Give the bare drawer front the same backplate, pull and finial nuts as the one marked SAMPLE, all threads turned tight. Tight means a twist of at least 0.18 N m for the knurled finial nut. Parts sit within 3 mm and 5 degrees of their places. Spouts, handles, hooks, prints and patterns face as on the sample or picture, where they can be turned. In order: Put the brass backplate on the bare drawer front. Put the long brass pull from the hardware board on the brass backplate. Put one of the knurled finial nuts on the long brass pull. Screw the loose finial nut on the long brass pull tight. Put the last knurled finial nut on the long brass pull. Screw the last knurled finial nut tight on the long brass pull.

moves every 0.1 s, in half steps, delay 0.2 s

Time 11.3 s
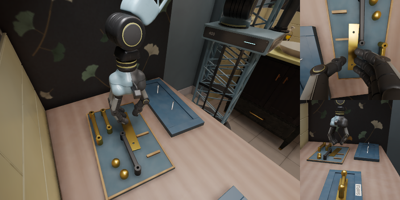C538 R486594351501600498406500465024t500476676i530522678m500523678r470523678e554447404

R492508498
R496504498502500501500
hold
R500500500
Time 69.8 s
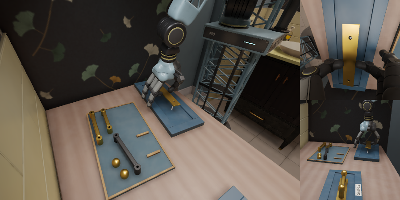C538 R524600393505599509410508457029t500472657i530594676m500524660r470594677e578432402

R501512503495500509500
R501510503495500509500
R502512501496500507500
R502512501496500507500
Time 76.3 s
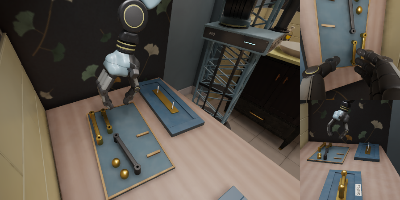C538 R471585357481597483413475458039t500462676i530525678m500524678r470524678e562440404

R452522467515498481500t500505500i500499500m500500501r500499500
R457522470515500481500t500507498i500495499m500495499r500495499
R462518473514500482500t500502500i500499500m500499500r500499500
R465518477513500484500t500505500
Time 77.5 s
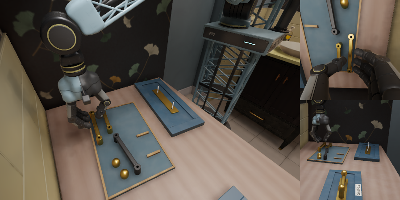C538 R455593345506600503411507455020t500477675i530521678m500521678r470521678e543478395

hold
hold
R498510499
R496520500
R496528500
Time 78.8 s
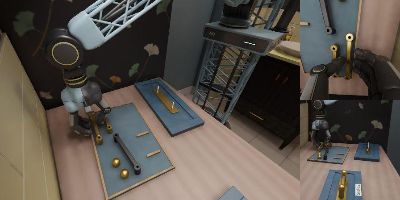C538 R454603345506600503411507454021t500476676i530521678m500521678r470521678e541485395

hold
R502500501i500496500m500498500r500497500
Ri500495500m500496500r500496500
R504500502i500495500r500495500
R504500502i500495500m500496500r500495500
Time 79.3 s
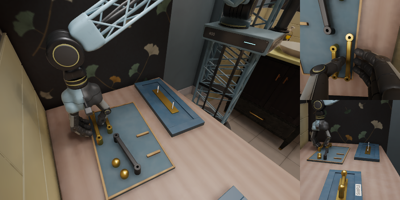C538 R454603345506600503411507454021t500476676i530519678m500520678r470520678e541484395

Ri500495500m500496500r500495500
Ri500495500m500496500r500495500
Ri500499500m500496500r500495500
Ri500501500m500496501r500495500
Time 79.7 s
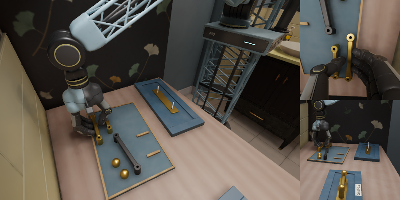C538 R455603346506600503411507454016t500476676i530514678m500515678r470514678e541484395

Rm500496501r500501500
R500496500m500495500r500501500
R500486500t500505499i500496499m500498499r500497499
R500474500t500514495i500492497m500494497r500491497
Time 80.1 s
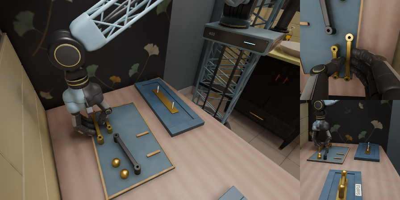C538 R455603346506600503411507454012t500476676i530514678m500511679r470512678e541484395

R500454500t500522491i500488495m500490495r500487495
R500442500t500522490i500489495m500488494r500488495e514470499
R500444500t500514494i500492497m500491496r500492497e512472499
R502458501t500512495i500495499m500490496r500495499
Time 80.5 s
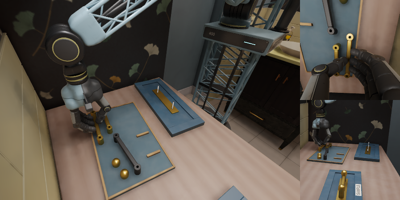C538 R455597346506600503411507454000t500488672i530505675m500506676r470502675e543479395

R499476502t500493505i500507505m500500502r500508505
Rt500495505i500507505m500499501
Rt500497504
Rt500502502
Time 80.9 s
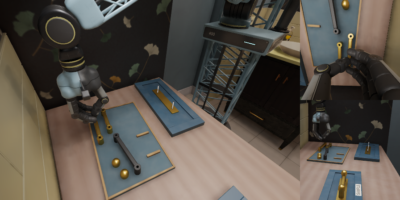C538 R455589346506600503411507454000t500488673i530503676m500508678r470501676e544476395

Rt500504500
Rt500501500i500504500m500503500r500505500
R502504501499500502500t500497500i500508500m500506500r500508500
R504510502498502504500t500493500i500511500m500509500r500511500
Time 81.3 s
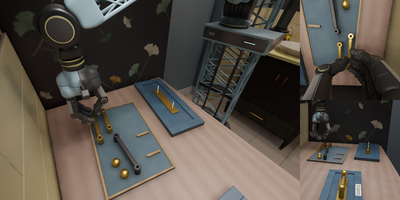C538 R455589346506600503411507454000t500487676i530506678m500508678r470506678e544476395

R505512503497502505500t500490500i500512500m500510500r500511500
R504514502497502505500m500508500r500508500
R504512502496502507500r500505500
R504514502496502507500t500497500
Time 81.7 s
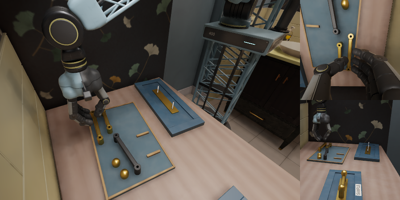C538 R455591346504600502411504455014t500480676i530518678m500518678r470518678e546474395

R504510502
R504512502498502504500
R502508501498502504500
hold
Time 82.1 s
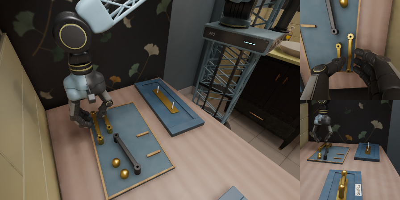C538 R456594346500600500410500456021t500477676i530521678m500521678r470521678e547472394

hold
hold
R499506502502498496500t500502500i500499500m500498500r500499500
R498510499504498493500t500502499i500500501m500499500
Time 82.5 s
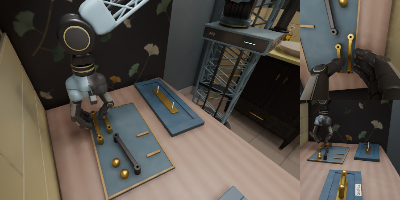C538 R456595346499600499410498457022t500476676i530521678m500521678r470521678e548471394

R496514498505500491500t500507498i500497499m500497499r500497499
R496514498505500491500t500502500i500499500m500498500r500499500
R498518499504500493500t500502500i500498500m500498500r500499500
R497522501503500495500t500507498i500496499m500495499r500496499
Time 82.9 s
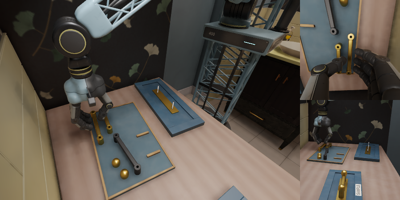C538 R456597346503600501410503456016t500480675i530520678m500519678r470520678e545477394

R497524501t500499500i500499500m500501500r500499500
R499522502m500501500
R498516499
R496516498t500497501
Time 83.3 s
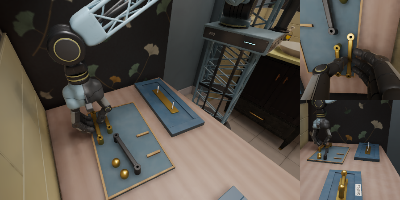C538 R455601346506600503410507456012t500482675i530518678m500517678r470518677e542482394

hold
R500504500
hold
Rt500501500
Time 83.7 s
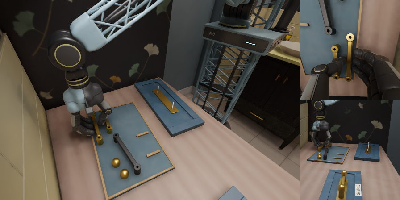C538 R455603346506600503410507456017t500478676i530518678m500518678r470518678e542484394

hold
hold
R500498500498500504500
R501498498497500505500
R501498498496498507500
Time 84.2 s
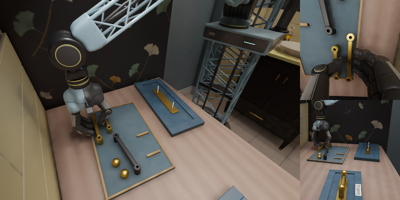C538 R455603346505600503410506456016t500479676i530518678m500518678r470518678e542483394

R500500500497498505500
R500500500497500505500
R500498500497500505500
R500500500496500507500
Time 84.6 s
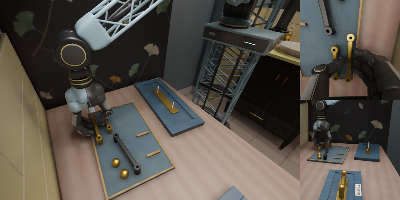C538 R455603346502600501410502456016t500479676i530518678m500518678r470518678e544480394

R500500500497500505500
R500500500497500505500
R498498499497500505500
hold
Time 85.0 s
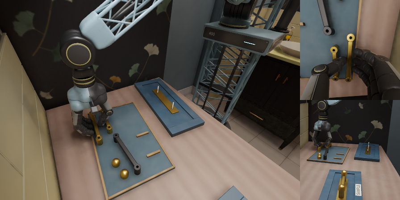C538 R455603346498600498410497456016t500479676i530518678m500518678r470518678e546477393

hold
hold
Rt500502500i500499500m500499500r500499500
Rt500505500i500496500m500495500r500496500
Rt500505500
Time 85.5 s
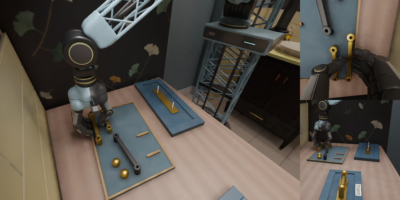C538 R455603345496600498410495456016t500479676i530518678m500518678r470518678e546476393

Rt500500499i500496500m500495500r500496500
Rt500502499i500499500m500499500r500501500
Rt500513495i500495498m500494498r500495498
Rt500525489i500490496m500489495r500489496
Rt500531484i500485494m500484493r500485494
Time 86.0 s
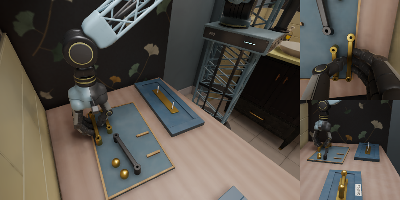C538 R455603345496600498410495456011t500480676i530515678m500515678r470516678e546476393

Rr500485494
Rm500483493r500484494
Ri500484494
Ri500484493
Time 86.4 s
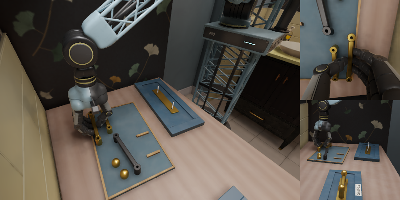C538 R455603345496600498410495456008t500484675i530515678m500515678r470515678e546476393

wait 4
R500498500
R500494500
R500492500
R502490501
R502486501
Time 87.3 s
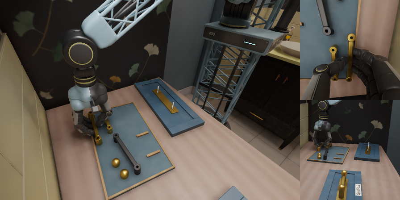C538 R455603345496600498410495456008t500484675i530514678m500515678r470515678e546476393

R500482500
R500476500
R500476500
R500482500
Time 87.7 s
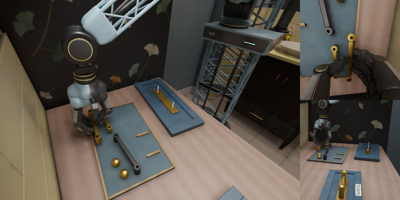C538 R455600345496600498410495456008t500484675i530514678m500515678r470515678e547474394

hold
hold
R500482500
R504462502
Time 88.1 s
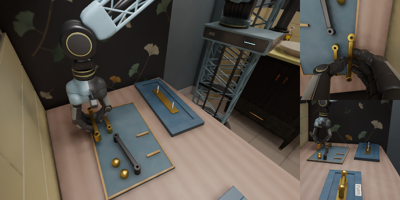C538 R455598345496600498410495456008t500484675i530514678m500515678r470515678e547473394

R513438509497500505500
R526430519493500510500e544414510
R541438529488500514500
R551460536484500517500
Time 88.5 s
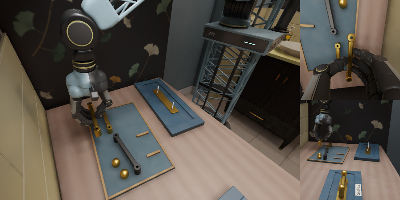C538 R457588347493600495411491456008t500484675i530514678m500515678r470515678e552462396

R559474543483500518500
R569474550483500518500
R581474557483500518500
R589480563486500513500
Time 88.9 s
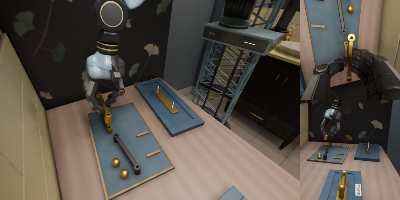C538 R468581355480597484413475458008t500484675i530514678m500515678r470515678e562440404

R591486567492502507500t500528486m500482492r500484493
R591492567
R593496563501500498500
R592500565506500494500
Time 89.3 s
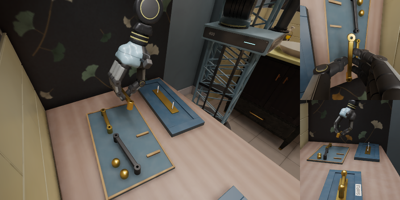C538 R486578367473593477415466461008t500484675i530514678m500514678r470515678e568423418

R592504565510500490500
R591508562517500482500
R589512559523500478500
R580514554527502476500
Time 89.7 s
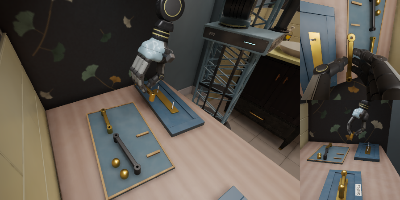C538 R505579381479596482413473459008t500484675i530514678m500514678r470515678e576416423

R572518547526502477500
R550526533517502484500
R526530519
R508524506
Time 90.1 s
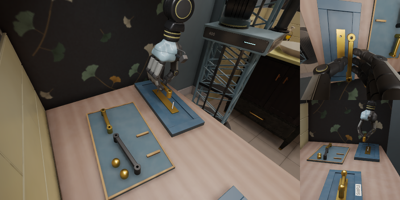C538 R520583390492600497410491457008t500484675i530514678m500514678r470515678e584417416

R501510503501500498500
R500500500501500498500
hold
hold
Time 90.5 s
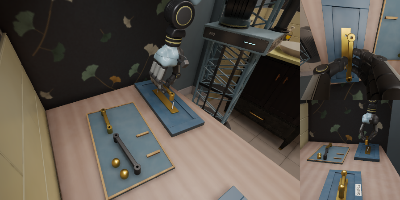C538 R521586391493600498410493457008t500484675i530514678m500514678r470515678e582419415

R509506505
R518512509
R518516509499500502500
R511512506
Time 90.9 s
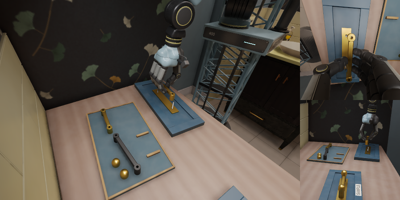C538 R523588392494600498410493457008t500484675i530514678m500514678r470515678e582419415

R507512504
R502510501
R500508500
R500506500
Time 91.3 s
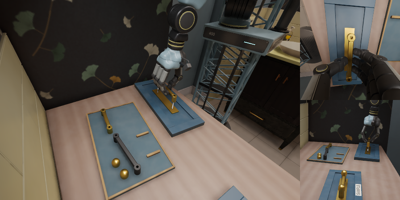C538 R525590393493600498410492457008t500484675i530514678m500514678r470515678e581420414

R500504500
hold
hold
hold
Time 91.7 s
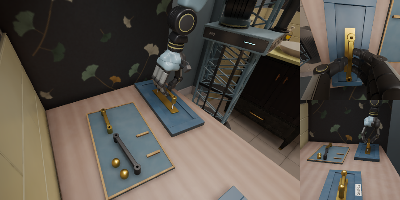C538 R525592393493600498410492457008t500484675i530514678m500514678r470515678e580420414

R501508503
R501518503
R500526500
R501526498
R500526500
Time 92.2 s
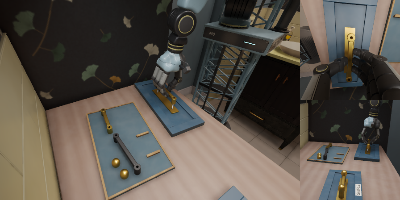C538 R525594393493600498410492457008t500484675i530514678m500514678r470515678e578422413

R499524502t500527487r500483493
R500520500
R500512500
hold
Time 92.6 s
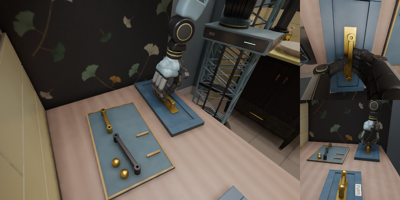C538 R524600393493600498410493457008t500483675i530514678m500514678r470515678e574426411

hold
R502504501t500521490i500488495m500486494r500487494
Rt500507497i500496498m500495498r500496498
Rt500499500i500501500m500501500r500501500
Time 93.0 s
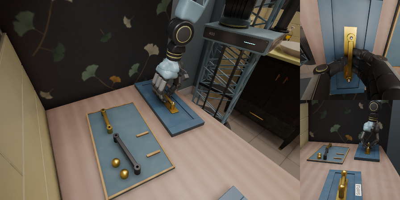C538 R524600393493600497410492457009t500482676i530515677m500515678r470515678e573426411

R500502500
R500502500500498500500m500501500
R502500501t500499500i500501500r500501500
R502490501500500500500t500497500i500503500m500503500r500503500
R502476501t500493500i500507500m500508500r500507500
R500456500t500490500i500510500m500510500r500510500
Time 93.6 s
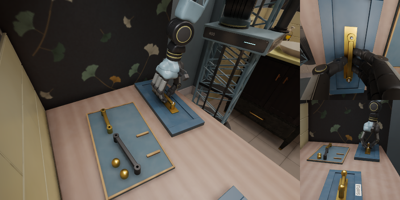C538 R525600393493600497410492456014t500480676i530517678m500517678r470517678e574425412

R499446502t500491500i500509500m500509500r500509500
R500452500
R500466500
R498482499
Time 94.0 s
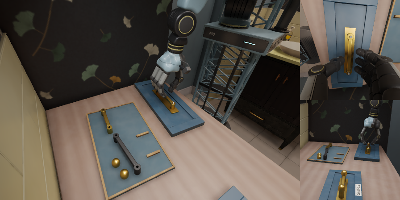C538 R525591393492600497410492457033t500471676i530527678m500527678r470527678e580419415

hold
R500500500
Ri500501500
hold
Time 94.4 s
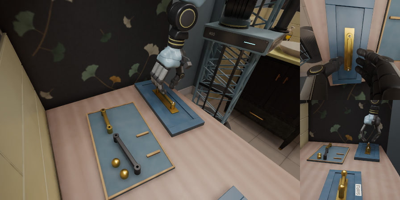C538 R524588393493600497410492456035t500470676i530528678m500528678r470528678e582418416

Rt500497501i500506502m500503501r500506502
Rt500482505i500524505m500518504r500521504
Rt500459506i500554501m500540505r500557500
Rt500445500i500579484m500551500r500580484
Rt500458496i500568475m500543495r500570476
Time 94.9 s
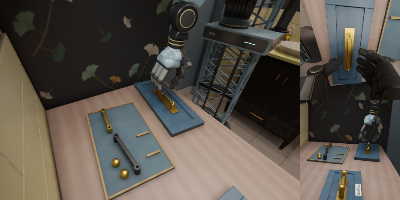C538 R525589393493600497410492456056t500460679i530544682m500539682r470542682e582418416

hold
Rt500486495i500517487r500515488
Ri500506495r500506495
Rt500495498i500503498
